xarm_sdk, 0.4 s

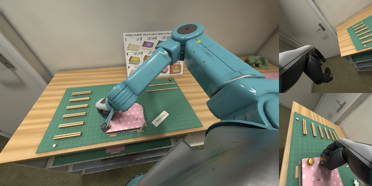R 434 -74 58, -1 1 -100, 95 31 0, 11, tips 15 34 124, 24 59 126, 7 61 125. L 362 417 308, 0 0 -100, -100 0 0, 13, tips 17 -27 107, 17 -67 108, 6 -44 74. Base. Head -37 47. Camera 162 -48 469, 54 -41 -73, -60 -80 0
right.set_servo_cartesian([434.2, -73.7, 57.8, -179.8, -0.5, 108.1])
right.set_gripper_position(98)
right.move_thumb(14.8, 33.7, 124.1)
right.move_index(23.9, 58.7, 125.7)
right.move_middle(6.5, 60.6, 125.4)
left.set_servo_cartesian([361.9, 416.6, 307.6, 180.0, -0.1, -89.9])
left.set_gripper_position(117)
left.move_thumb(17.1, -26.9, 106.9)
left.move_index(17.3, -66.8, 108.0)
left.move_middle(6.3, -43.5, 74.0)
base.move(0.0, 0.0, 0.0)
head.move(-36.9, 47.1)

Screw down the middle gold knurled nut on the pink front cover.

right.set_servo_cartesian([434.6, -73.8, 57.9, -179.8, -0.4, 57.6])
right.set_gripper_position(0)
right.move_thumb(17.0, 49.2, 119.0)
right.move_index(22.2, 50.9, 123.0)
right.move_middle(5.9, 53.5, 122.1)
left.set_servo_cartesian([362.0, 416.7, 307.1, 179.9, -0.1, -89.9])
left.move_thumb(17.0, -27.0, 106.9)
left.move_index(18.2, -66.5, 108.0)
left.move_middle(6.3, -43.6, 74.2)
base.move(0.1, 0.0, 0.0)
